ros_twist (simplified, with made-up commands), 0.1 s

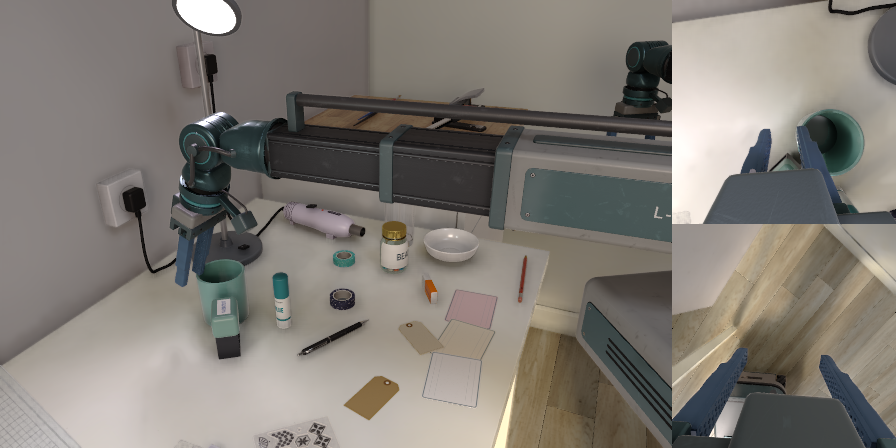R 793 -170 102, 0 0 -100, 0 -100 0, 80. L 422 782 116, 19 28 -94, 82 -57 0, 28. Camera -338 618 556, 89 -8 -44, -11 -99 -3

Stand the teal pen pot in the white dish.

right_twist: {linear: {x: 0.000, y: 0.001, z: 0.000}, angular: {x: 0.00, y: 0.00, z: 0.00}}
right_gripper: {position: 0.080}
left_twist: {linear: {x: 0.010, y: -0.018, z: 0.000}, angular: {x: 0.00, y: 0.00, z: 0.00}}
left_gripper: {position: 0.028}
